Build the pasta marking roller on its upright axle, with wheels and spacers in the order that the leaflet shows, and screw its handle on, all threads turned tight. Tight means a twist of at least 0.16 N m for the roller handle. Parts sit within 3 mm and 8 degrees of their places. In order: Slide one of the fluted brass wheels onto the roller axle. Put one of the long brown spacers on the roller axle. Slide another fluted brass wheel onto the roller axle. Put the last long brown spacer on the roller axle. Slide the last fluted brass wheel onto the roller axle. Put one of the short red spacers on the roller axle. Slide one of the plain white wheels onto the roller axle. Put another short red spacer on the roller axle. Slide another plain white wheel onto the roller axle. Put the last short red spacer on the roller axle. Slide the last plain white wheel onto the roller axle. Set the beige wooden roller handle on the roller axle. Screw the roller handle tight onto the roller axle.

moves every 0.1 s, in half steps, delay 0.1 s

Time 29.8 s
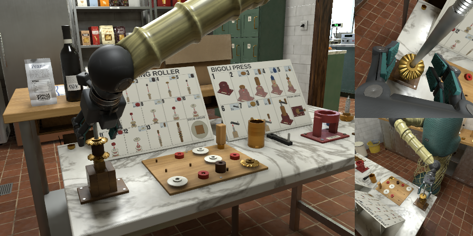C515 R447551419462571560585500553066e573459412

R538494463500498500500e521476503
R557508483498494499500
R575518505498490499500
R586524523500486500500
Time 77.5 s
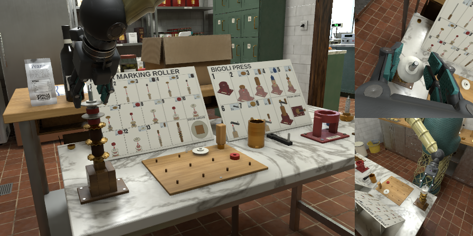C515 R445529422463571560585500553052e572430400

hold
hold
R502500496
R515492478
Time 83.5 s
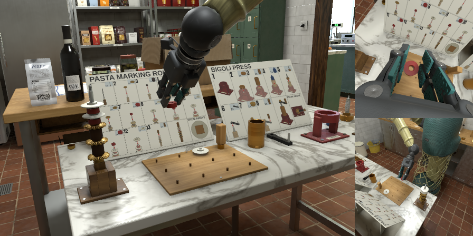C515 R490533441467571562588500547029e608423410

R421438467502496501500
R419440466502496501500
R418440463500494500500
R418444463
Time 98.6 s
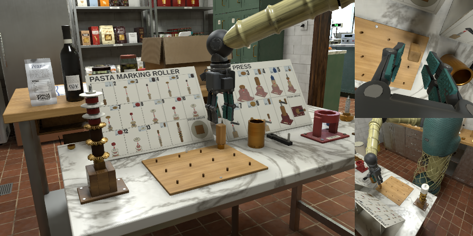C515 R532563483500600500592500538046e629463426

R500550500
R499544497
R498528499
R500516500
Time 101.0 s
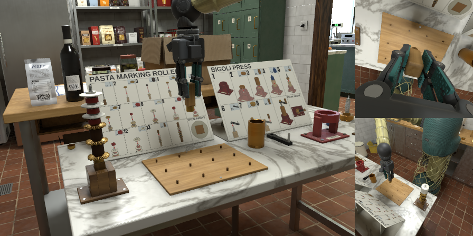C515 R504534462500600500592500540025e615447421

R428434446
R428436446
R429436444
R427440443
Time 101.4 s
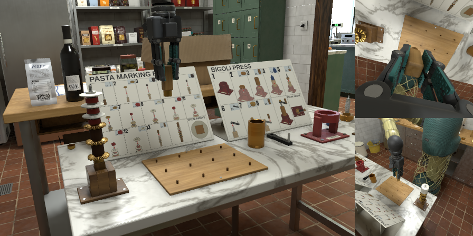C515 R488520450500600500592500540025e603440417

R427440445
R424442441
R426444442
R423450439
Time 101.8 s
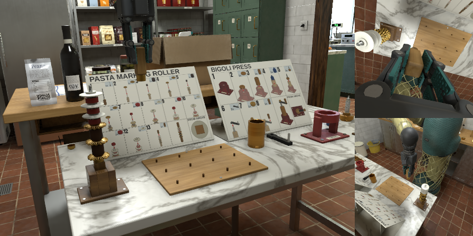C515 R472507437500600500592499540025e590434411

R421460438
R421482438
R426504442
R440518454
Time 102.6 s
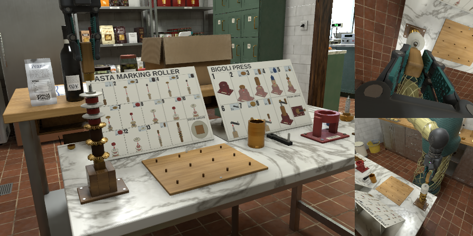C515 R447504418501600500592499540025e565435399

hold
R501500498
R497502505
R494508517
R493512519
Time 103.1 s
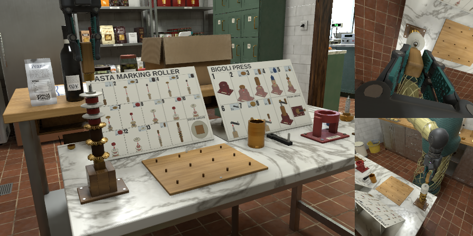C515 R447504419500600500592500540025e565435399

R497514512
R500514504
R502512501
R501512498
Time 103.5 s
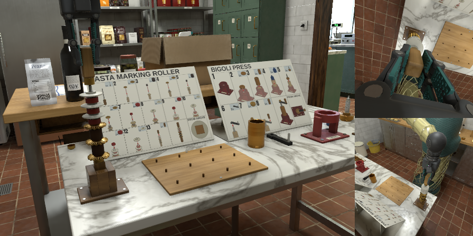C515 R446507421500600500592500540025e564438399

R501514498
R501510498
R501506498
R498506499500520500500
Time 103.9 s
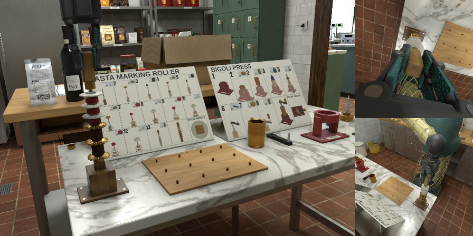C515 R446510421500600500592500540025e564438400

R498506499500556500500e499504502
R499506497500582500500
R500506500499590502500e499494497
R500506500499592502500e502508505
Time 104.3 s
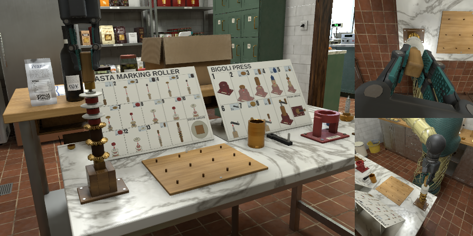C515 R446510421500600500600500505025e564438399

R500506500500592500500
R500506500499592502500e500498500
R499506497500592500500e502510505
R499506497500594500500
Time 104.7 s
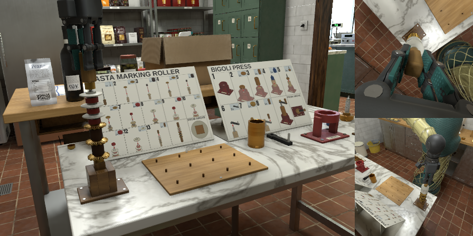C515 R446510421500600500580500440025e564437399

R500506500499588502500e500496500
R498506499499558502500e504508506
R498506499500526500500e504518511
R500506500
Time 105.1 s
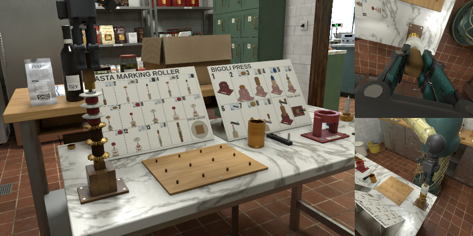C515 R446510421500600500532500405025e564438399

hold
hold
hold
R498506499500500500519
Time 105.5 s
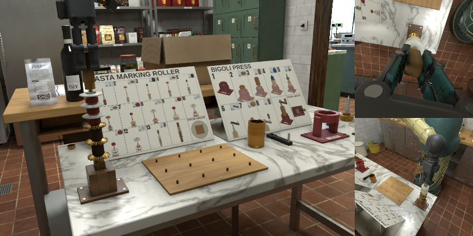C515 R446510421500600500529500404025e564439400

hold
hold
hold
R503500499500496500500
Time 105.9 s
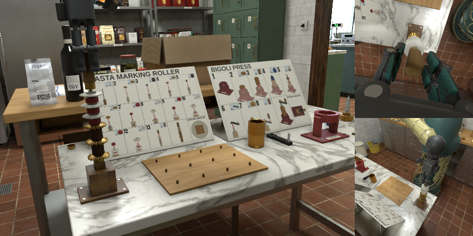C515 R446511421500600500529500404045e564440400

R500500500500460500500
R500500500500420500500e505534518
R500500500500400500500
R502500501500396500500
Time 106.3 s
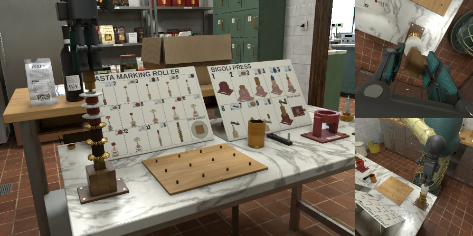C515 R446510421500600500557500418045e565443402

R500500500500396500500
R499500497500394500500
R500500500500396500500
R502500501500396500500
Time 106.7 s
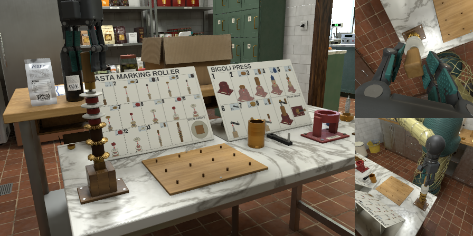C515 R446510421500600500599500483045e566449405

R501502498500396500500
R498500499500396500500
R500500500500396500500
R500500500500398500500
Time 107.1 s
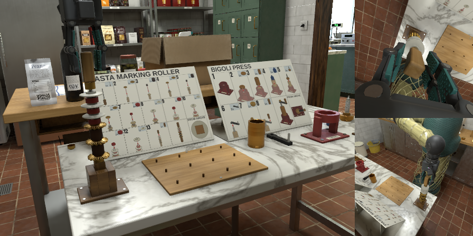C515 R446510421500600500581500559045e566453406

R500500500502400501500
R501500498502400501500
R501500498500400500500
R500500500500402500500
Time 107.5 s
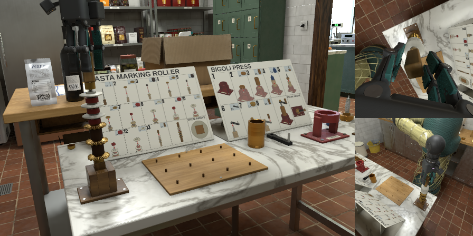C515 R446510421500600500517500599045e566456408

R500500500500402500500
R500500500501402498500
R500500500500402500500
R500500500500400500500
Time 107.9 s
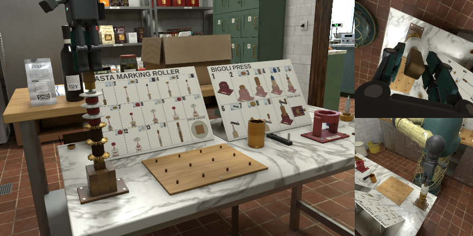C515 R446510421500600500445500584045e566459408

R500500500500400500500
R501500498500400500500
R501500498500402500500
R500500500500410500500
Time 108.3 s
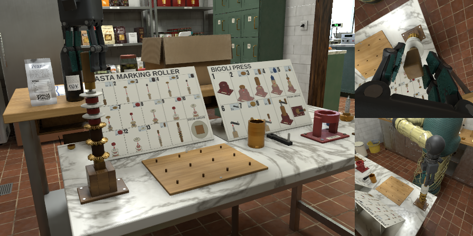C515 R446510421500600500402500522045e566462409

R500500500500436500500
R500500500500464500500
R500500500500484500500
hold
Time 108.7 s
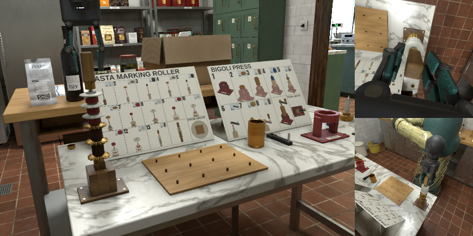C515 R446510421500600500404500473045e566463409

hold
R501500498500500500472
hold
hold
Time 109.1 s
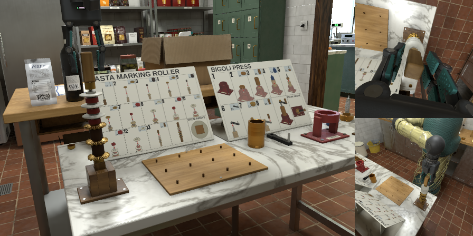C515 R446511421500600499404500470041e566463409

hold
hold
hold
R500498500500514500500
R500498500500552500500e502480496
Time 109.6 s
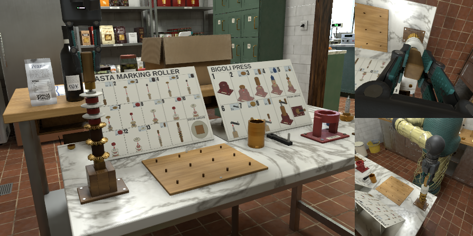C515 R446511421500600499404500472025e566463409

R500498500500584500500
R500498500500596500500
R500498500501598498500
R500498500501600498500
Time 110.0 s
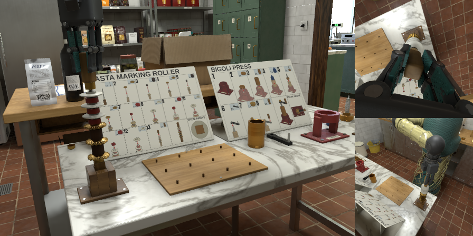C515 R446511421500600500406500533025e566460408

R500498500501600498500
R502498501500600500500
R503498499500600500500
R501498498500600500500
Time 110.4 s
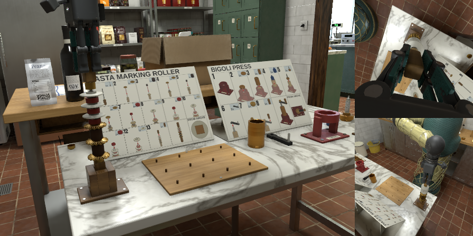C515 R446511421499600500455500589025e566457408

R500498500501598498500
R500498500498600499500
R500498500498602499500
R501498498500604500500
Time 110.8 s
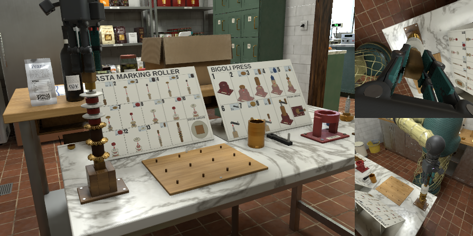C515 R446511421500600500529500596025e566453407

R501498498500604500500
R501496498498604499500
R500496500498604499500
R500496500500604500500
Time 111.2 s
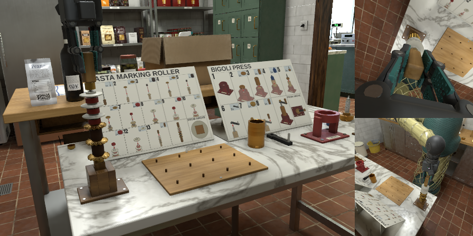C515 R446511421500600500589500546025e566449405

R501496498500604500500
R501496498500604500500
R501496498500604500500
R501496498500604500500
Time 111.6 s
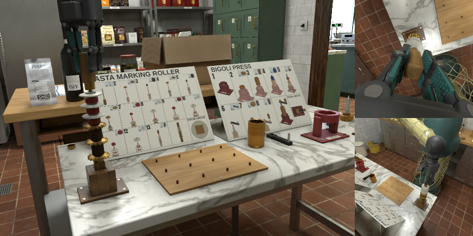C515 R446511421500600500595500469025e565444403

R501496498500604500500
R500496500499604502500
R500496500499584502500
R498496499500554500500
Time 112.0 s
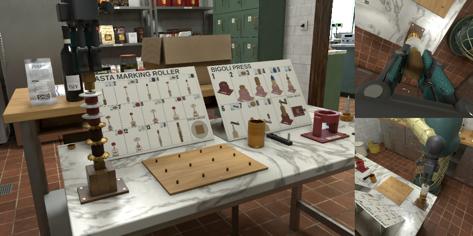C515 R446511421500600500547500412025e564439400

R500496500500528500500
hold
hold
hold
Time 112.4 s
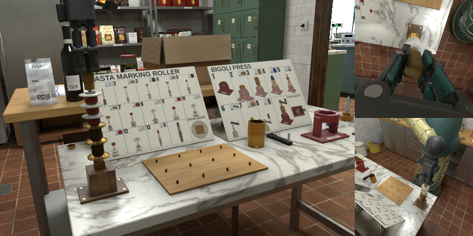C515 R446511421500600500529500404025e563437399

hold
R499494497500502500500
R501492498
R501492498
R501492498
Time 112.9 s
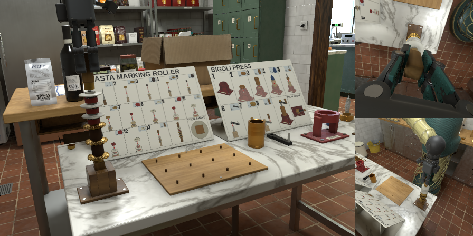C515 R446511421501600500529500404025e563437398

hold
hold
R501494498500500500519
hold
hold
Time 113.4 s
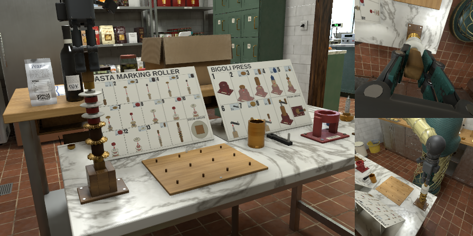C515 R446511421501600500529500404026e563437398

hold
R500502500500492500500
R500502500500456500500
R500500500500416500500e509536522
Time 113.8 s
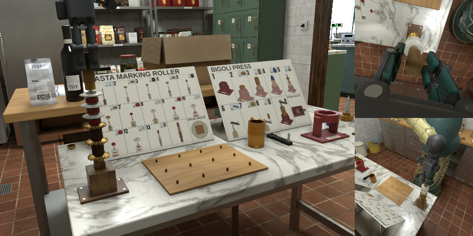C515 R446510421500600500531500405045e563436398

R502500501500398500500
R502502501500396500500
R501502498500396500500
R499500497500396500500
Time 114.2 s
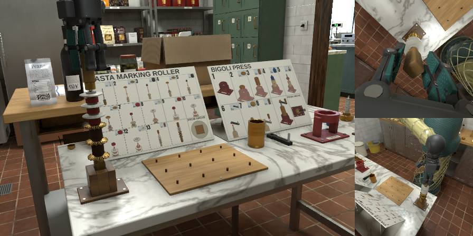C515 R447510421500600500585500448045e565443403

R500500500500396500500
R500500500500396500500
R500500500500396500500
R500500500500398500500
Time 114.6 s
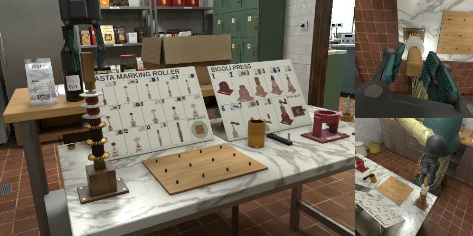C515 R446510421500600500597500525045e566449405

R500500500500396500500
R500500500500396500500
R500500500500398500500
R501500498500398500500
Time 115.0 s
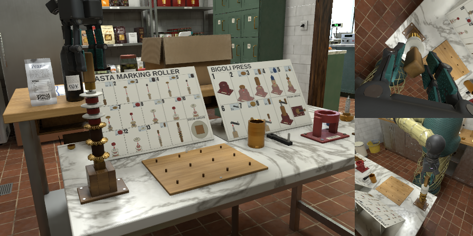C515 R446510421500600500559500581045e566453406

R500500500500400500500
R500500500500400500500
R500500500500400500500
R501500498500402500500
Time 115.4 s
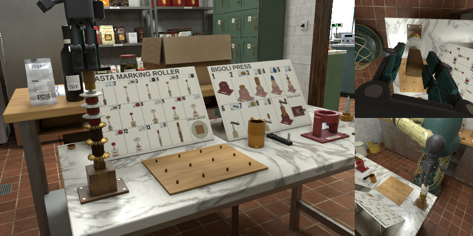C515 R446510421500600500476500597045e566457407

R501500498500402500500
R500500500500400500500
R500500500500400500500
R498500499500400500500
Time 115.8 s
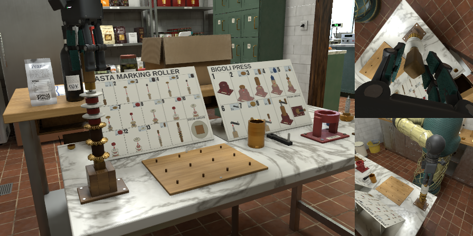C515 R446510421500600500416500554045e566459408

R500500500500400500500
R501500498500414500500
R501500498500442500500
R500500500500470500500
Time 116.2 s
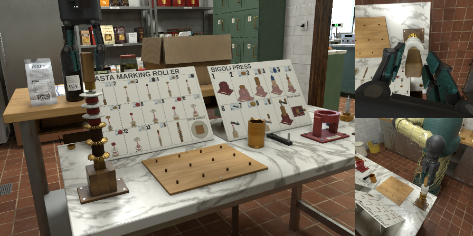C515 R446510421500600500401500485045e566462409

R500500500500488500500
hold
hold
R500498500500500500472
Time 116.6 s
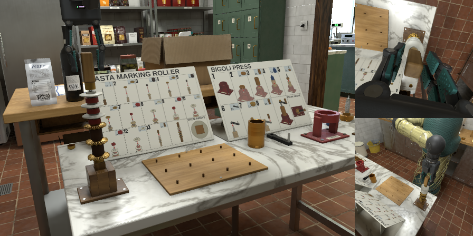C515 R446510421500600500404500471045e566462409

hold
hold
hold
hold
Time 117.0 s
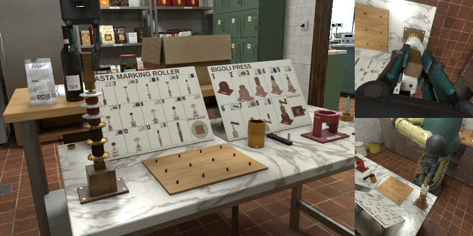C515 R446510421500600500404500471025e566462409

hold
R500500500502520501500e501486498
R500500500502558501500
R500500500500588500500
R500500500500598500500
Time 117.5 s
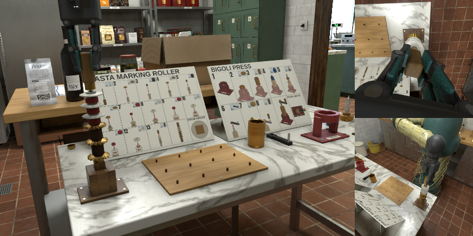C515 R446510421500600500400500491025e566460408

R500500500500598500500
R500500500500598500500
R500500500500600500500
R500500500500600500500
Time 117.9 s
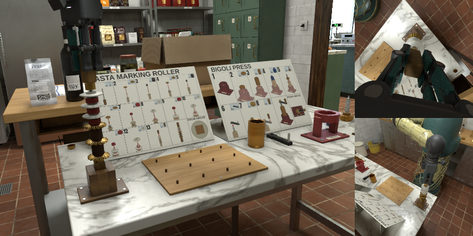C515 R446510421500600500427500569025e566457408

R501500498500600500500
R501500498500600500500
R500498500500602500500e499476493
R500498500500604500500
